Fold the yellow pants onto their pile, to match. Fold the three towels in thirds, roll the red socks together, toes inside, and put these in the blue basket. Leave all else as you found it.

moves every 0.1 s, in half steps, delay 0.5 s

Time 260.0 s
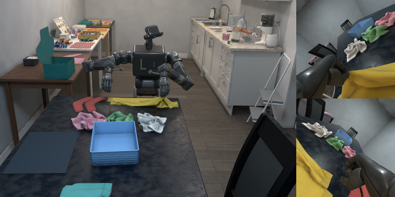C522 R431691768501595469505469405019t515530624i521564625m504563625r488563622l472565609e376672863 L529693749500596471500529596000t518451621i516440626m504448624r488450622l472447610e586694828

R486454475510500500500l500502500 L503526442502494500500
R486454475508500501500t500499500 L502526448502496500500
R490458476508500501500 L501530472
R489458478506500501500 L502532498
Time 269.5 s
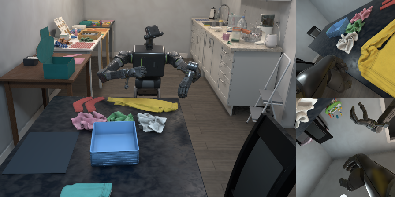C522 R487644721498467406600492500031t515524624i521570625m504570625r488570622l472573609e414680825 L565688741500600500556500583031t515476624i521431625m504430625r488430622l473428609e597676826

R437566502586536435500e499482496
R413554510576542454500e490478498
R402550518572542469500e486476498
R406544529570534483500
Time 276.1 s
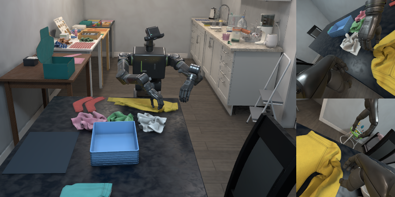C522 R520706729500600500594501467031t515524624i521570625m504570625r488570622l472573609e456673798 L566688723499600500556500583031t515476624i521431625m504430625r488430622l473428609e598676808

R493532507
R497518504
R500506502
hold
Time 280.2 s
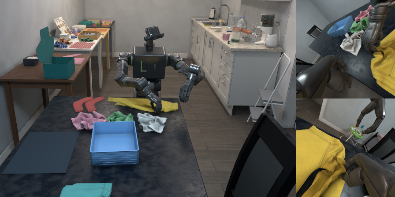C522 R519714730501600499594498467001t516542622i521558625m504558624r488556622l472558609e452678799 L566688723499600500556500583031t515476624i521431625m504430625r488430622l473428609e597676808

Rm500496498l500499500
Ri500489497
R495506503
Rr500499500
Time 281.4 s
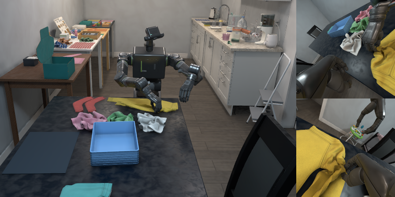C522 R519714730501600500594499467001t516541623i521558625m504556624r488552622l472554609e452678799 L566688723499600500556500583031t515476624i521431625m504430625r488430622l473428609e597676808

R492424513480500501500
R491422517480498499500
R492430525482498499500
R492438535484500499500
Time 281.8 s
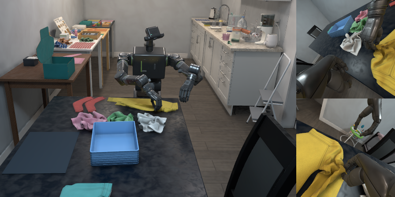C522 R519708730499600500594501467000t516541623i521558625m504556624r488552622l472554609e453675798 L566688723499600500556500583031t515476624i521431625m504430625r488430622l473428609e598676808

R491444541484500499500
R492446539484500499500e465490502
R494464527490500500500
R498484512
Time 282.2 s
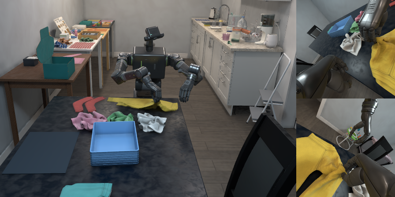C522 R518693732499599486595496468000t516542623i521558625m504556624r488552622l472554609e447673798 L566688723499600500556500583031t515476624i521431625m504430625r488430622l473428609e598676808

hold
hold
hold
hold
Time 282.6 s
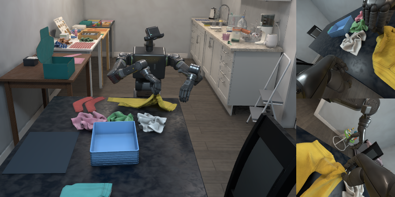C522 R516682738499597475595492468000t516542623i521558625m504556624r488552622l472554609e439672798 L566688723499600500556500583031t515476624i521431625m504430625r488430622l473428609e598676808

hold
hold
hold
hold
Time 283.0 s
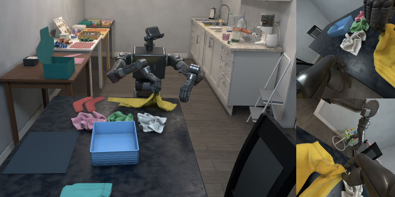C522 R516682739499597475595493468000t516542623i521558625m504556624r488552622l472554609e438671798 L566688723499600500556500583031t515476624i521431625m504430625r488430622l473428609e598676808

R497500530492502499500
R497504558487504496500
R494506574483504495500
R496508572483504495500
R498516575480504497500
R498524577480504499500
R497528581478504498500
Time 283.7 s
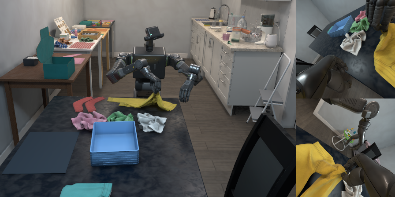C522 R516682742499596472594491468000t516542623i521558625m504556624r488552622l472554609e437672799 L566689723499600500556500583031t515476624i521431625m504430625r488430622l473428609e598676808

R497530579478504498500
R498542575478504496500
R499552569480504497500
R499558567482504497500
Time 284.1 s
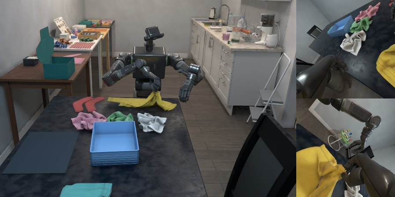C522 R516685756501591459593484467000t516542622i521558625m504556624r488552622l472554609e428680802 L566688723499600500556500583031t515476624i521431625m504430625r488430622l473428609e598676808

R498558562482504497500
R499556559482504497500
R498554552484504497500
R499552546484504497500e492548539
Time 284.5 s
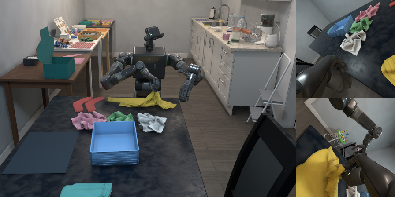C522 R515692771501584445591477467000t516542622i521558626m504556625r488552622l472554609e422688807 L566688723499600500556500583031t515476624i521431625m504430625r488430622l473428609e598676808

R499550542486504498500
R499530528490502498500
R498512512
hold
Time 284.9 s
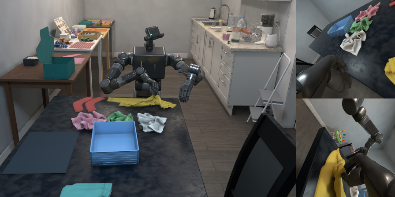C522 R515703782502576435590471468000t516542622i521558626m504556625r488552622l472554609e420701815 L566688723499600500556500583031t515476624i521431625m504430625r488430622l473428609e597676808

hold
R500498502
hold
Rt501512495i499490496 L503496507500502500500
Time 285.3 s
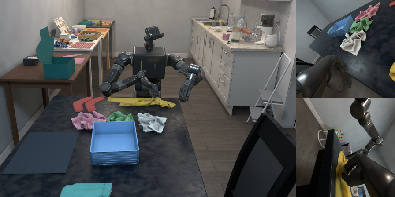C522 R515711789502571429589466468000t516542622i521558626m504556625r488552622l472554609e419709822 L566688723499600500556500583031t515476624i521431625m504430625r488430622l473428609e597676808

R500496502t500505499i500494498m500498500r500503500l500503500 L508494513500504500500
R500496502502500500500t500494501i500501499m500504500r500508500l500508500 L513494518500506500500
R500496502t500490502i500503500m500505501l501507500 L517494521500506500500
R500496500502500500500t500488502i500505500m500506500r500508500l499508500 L517494521500506500500
R500496500502500500500t500487501i500508500m500506500r500507500l500508500 L517494523500506500500
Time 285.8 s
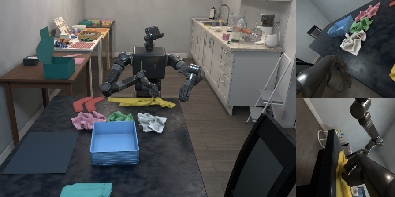C522 R515711789501571429589467468000t516542622i521558626m504556625r488552622l472554609e419710822 L566688723499600500556500583031t515476624i521431625m504430625r488430622l473428609e597676808

R498494502i500505500l500506500 L515494523500506500500
R498494502502502500500t500493500i500506500m500506500r500507500l501507500 L515494521500506498500
R498484500508504499500t500497500 L516492525500508498500
R500464498519506497500t500499500 L521492532500510500500
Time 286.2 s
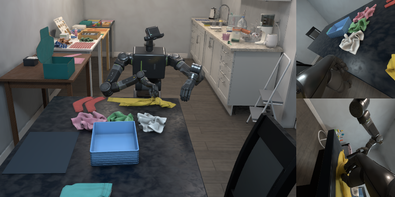C522 R515711789501572430589467468009t515536624i521560625m504560625r488559622l472561609e419709822 L569688726500600500559500581031t515476624i521431625m504430625r488430622l473428609e600676810

R500446498525506494500 L523492536500512500500
R500442500527508494500 L522492538500512500500
R504450487527508494500t500501500 L520492538500512500500
R515466460529510495500 L519492533500510500500
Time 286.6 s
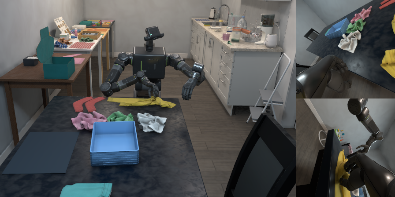C522 R515710789501573432589468467027t515525624i521567625m504567625r488567622l472569609e420709821 L572687730500600500562500578031t515476624i521431625m504430625r488430622l473428609e603678812

R524480439531512495500t500503500i500499500r500499500l500499500 L516494529500508500500
R527486431533512495500t500507499i500497500m500499500e543470471 L512494526500506500500
R527486431533512495500t500501500i500499500m499500500 L512494526502506500500
R527486433531512495500t500505499i500498500m500498500r500499500 L514492527502506500500
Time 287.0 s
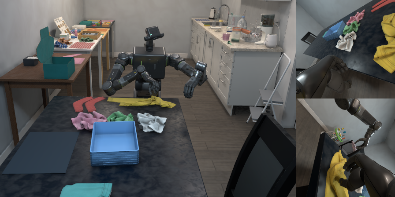C522 R516701789500583445586472457029t515524624i521569625m504569625r488569622l473571609e425704815 L577686737500600500568500573031t515476624i521431625m504430625r488430622l473428609e608679816

R527488433531512497500t500498500i500500501l500499500 L514494527500506500500
R525488433531512497500i500500501 L512494526500506500500
R524498437527512496500t500497501i500499500r500499500l500499500 L512496526500506500500
R523518447519510497500i500499499 L506496527500506500500
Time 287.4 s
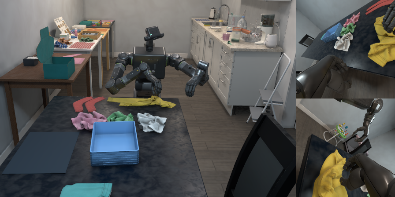C522 R521698777499594465582480446024t515529624i521567625m504568625r488569622l472570609e433699809 L580685743500600499572501569031t515476624i521431625m504430625r488430622l473428609e612680819

R522536455514508498500t500500501m500499500r500499500l500499500 L506498527500504500500
R521540459512508498500t500501500 L504496527500504500500
R515534468510506500500 L502496523500504500500
R507516485 L500496512
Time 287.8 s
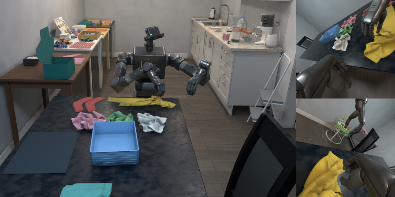C522 R526696764499599487576492436024t515528624i521567626m504567625r488568622l472570609e443693804 L583685748500600500575500566031t515476624i521431625m504430625r488430622l473428609e615681822

hold
R498496502
hold
hold
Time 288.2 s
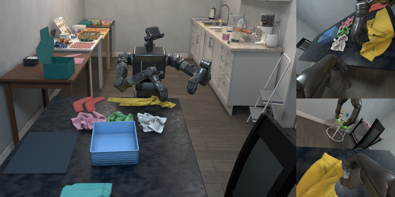C522 R531703755500600499572499431023t515528625i521566625m504566625r488567622l472569609e450691803 L585685753500600500577500564031t515476624i521431625m504430625r488430622l473428609e618682826

hold
L496496501
hold
hold
hold
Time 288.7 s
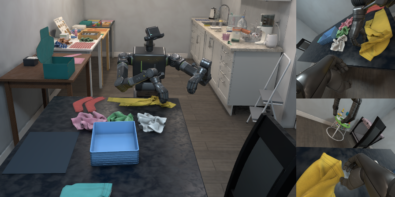C522 R532705754500600500572500430023t515528624i521566625m504566625r488567622l472569609e452691803 L585685753500600500578501563031t515476624i521431625m504430625r488430622l473428609e619682826

R494518497t500499500i500501500m500501500r500501500l500501500
R491538492502500498500
R491544494
R496532497 L498498502
R498516502
hold
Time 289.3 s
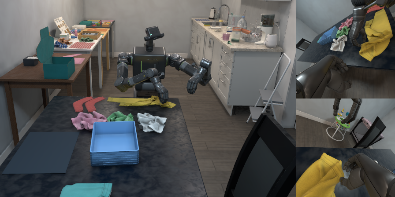C522 R532705754500600500572500430023t515528624i521566625m504566625r488567622l472569609e452691803 L584684753500600500578500563031t515476624i521431625m504430625r488430622l473428609e619682826

hold
hold
Rt500499500
R500500502
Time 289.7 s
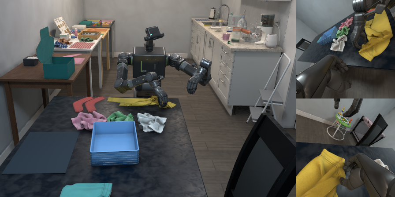C522 R531712753500600501572500430025t515527624i521567625m504567625r488568622l472569609e451695805 L584684753500600500578500563031t515476624i521431625m504430625r488430622l473428609e619682826

hold
R500502502
R498502502
Rt500502500i500498500m500498500r500498500l500498500
R498502502t501504499i500499500m500499500r500494500l500495500
Rt501512497i500495499m500497499l500495500
R498504502t502519495i500492498m500496499l500496500
Rt501515496
Rt501508498r500498500l500498500
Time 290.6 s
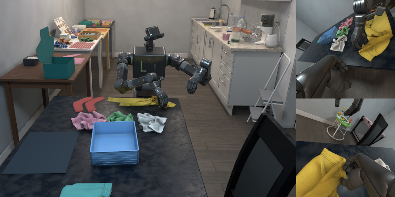C522 R531713753500600501572500430025t515527624i521567625m504567625r488568622l472569609e451695805 L584684753500600500578501563031t515476624i521431625m504430625r488430622l473428609e619682826

Rt500501500i500498500r500497500l500497500
R498502502t500498501i500499500
Rt499496501
Rt499495502i500500501m500500501r500499500l500499500
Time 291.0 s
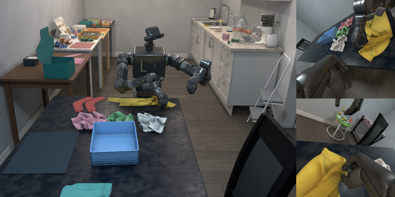C522 R531714753500600501572500430008t516539621i521561624m504563624r488562622l472564609e451696805 L584685753500600500578500563031t515476624i521431625m504430625r488430622l473428609e619682826

hold
R498504502t500498501i500499500
Rt500501500i500498499m500498499r500498500l501498500
Rt500505499i500496499m500497499
R497504504t501508498i500495498m500496499
Rt501511496i499493498m500496499
Rt501512496i499492498m500496499
R500502502r500499500l500499500
Ri500491497m500497499
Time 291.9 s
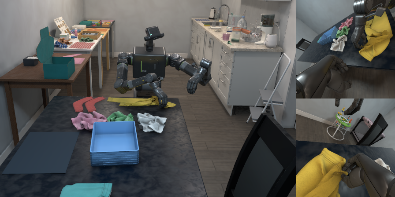C522 R531714753501600500572500430007t516539622i521560625m504562625r488558622l472560609e451696805 L584684753500600500578501563031t515476624i521431625m504430625r488430622l473428609e619682826

Rt501512495m500497499r500498500l500498500
Ri500491497m500496499
hold
hold
R498504502t501513495
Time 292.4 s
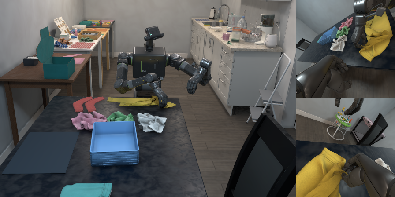C522 R531714753500600501572500430002t516541622i521559625m504558624r488556622l473558609e451696805 L584685753500600500578501563031t515476624i521431625m504430625r488430622l473428609e619682826

Ri499490497
Rr500499500l500499500
hold
Rm501496499
Rt501514495
hold
R500496502
R504484503i500489496r500499500l500499500
R506472501498502502500m500495498
R508464501t501514494
R513464504497502504500
R523466508497504508500
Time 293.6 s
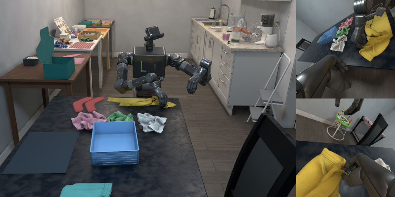C522 R531714753501600501572500430002t516541622i520559625m504557625r488554622l473556609e451696805 L584684753500600500578500563031t515476624i521431625m504430625r488430622l473428609e619682826

R533470511494506511500e538462488
R537470512494506513500e537450484
R527476510496506512500e527454486
R511488506
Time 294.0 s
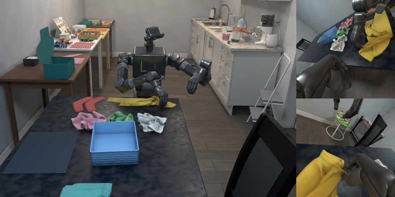C522 R532710753500600500571500430002t516541623i521559625m504557625r488553622l473555609e452694804 L584685753500600500578501563031t515476624i521431625m504430625r488430622l473428609e619682826

hold
R498498502
hold
hold
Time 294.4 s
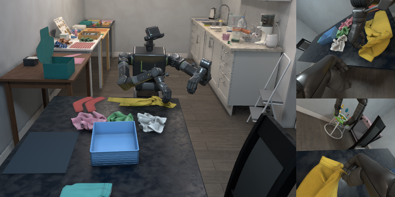C522 R538704754493600497569503427001t516541623i521559625m504557625r488553622l473555609e458686802 L584684753500600500578501563031t515476624i521431625m504430625r488430622l473428609e619682826

hold
R516500511496508501500e514486498
R535502520493518505500e529470497
R546500526493524507500e543460497
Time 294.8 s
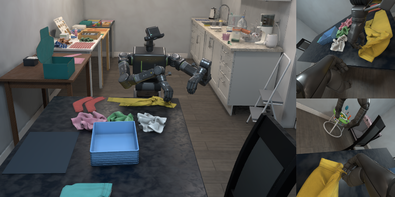C522 R540702755490599497567504426001t516541623i521559625m504557625r488553622l473555609e460683801 L584684753500600500578500563031t515476624i521431625m504430625r488430622l473428609e619682826

R544504525492526509500e547460497
R540514527491526509500e548468502
R536528528489528508500e549476508
R538532530487528506500t502515494e555478513
R534532528487526506500e556480515
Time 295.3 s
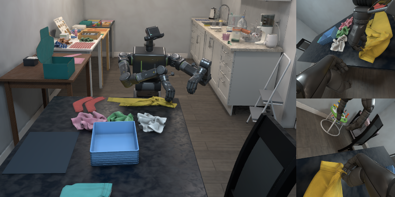C522 R544703757487599495562504421001t516541623i521559625m504557625r488553622l473555609e462681801 L584684753500600500578500563031t515476624i521431625m504430625r488430622l473428609e619682826

R523526518491518505500e541484511
R507518507e517490505 L498498502
hold
hold
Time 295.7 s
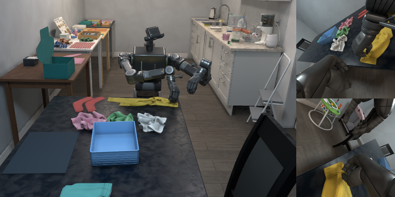C522 R552707762480598491545501411001t515541623i521558625m504557625r488553622l473555609e472674801 L584684753500600500578501563031t515476624i521431625m504430625r488430622l473428609e619682826

hold
hold
hold
hold
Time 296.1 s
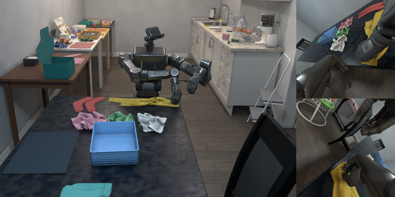C522 R556712764476596488536497407001t515541623i521558625m504557625r488553622l473555609e479671803 L584685753500600500578501563031t515476624i521431625m504430625r488430622l473428609e619682826

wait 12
R503494507500500498500
R506488511e508484501
R510484514500500498500e506476501
R510484514500500498500e510478502
R514492516e513490504
R517500521500500498500
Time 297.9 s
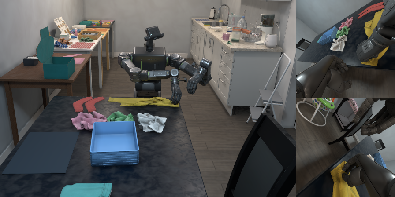C522 R556712765477597488536498407001t515541623i521558625m504557625r488553622l473555609e479670803 L584685753500600500578500563031t515476624i521431625m504430625r488430622l473428609e619682826

R519504523498500498500
R519504523496500497500
R512508516
R505510507
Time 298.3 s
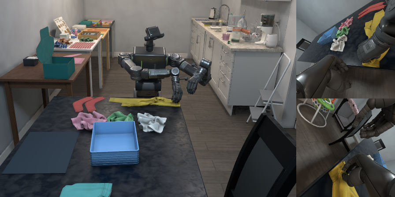C522 R558710767478597489536497407001t515541623i521558625m504557625r488553622l473555609e480667803 L584685753500600500578501563031t515476624i521431625m504430625r488430622l473428609e619682826

R500508502t502510497i499492498m500496499r500501500l500501500
R498502502t501500500i500498499m500501500r499505500l500505500
Rt501492501i500503500m500503500r500508500l500506500
Rt501491502m500504500r500508500l500506500
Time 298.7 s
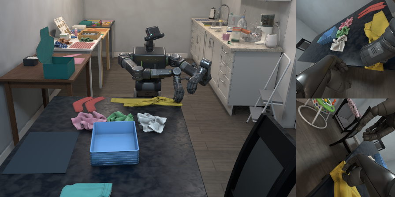C522 R562711771479597488536496407001t515541623i521558625m504557625r488553622l473555609e483667804 L584684753500600500578501563031t515476624i521431625m504430625r488430622l473428609e619682826

Rt501491502i500503501m500503500l500505500
Rt501491502i500504501m500503500r500503500l500505500
Rt501489501i500507501m500504500r500504500l500505500
Rt501489501i500507500m500503500
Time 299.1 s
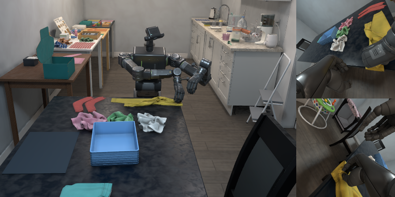C522 R563712771480597487536495407003t514540623i521558625m504558625r488555622l473557609e484668804 L584684753500600500578500563031t515476624i521431625m504430625r488430622l473428609e619682826

Rt501491500i500506500l500502500
R498498502t501492500i500506500m500502500r500502500l500502500
Rt501492500i500507500m500503500r500503500l500504500
R498494502t501492500i500507500m500504500r500504500l500505500
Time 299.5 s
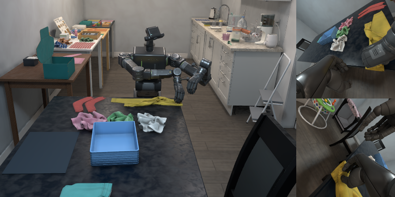C522 R563712771480597487536496407013t514533624i521561625m504562625r488562622l473564609e484668804 L584685753500600500578500563031t515476624i521431625m504430625r488430622l473428609e619682826

R498480502500498498500t501494500
R498462502501496496500t501495500i500504500m500503500r500503500l500503500e491470494
R496450501501494494500t501499500m500499500r499500500l500499500e487452490
R490446500501494494500t500502500i500499500m500503500r500503500l500502500e482448489
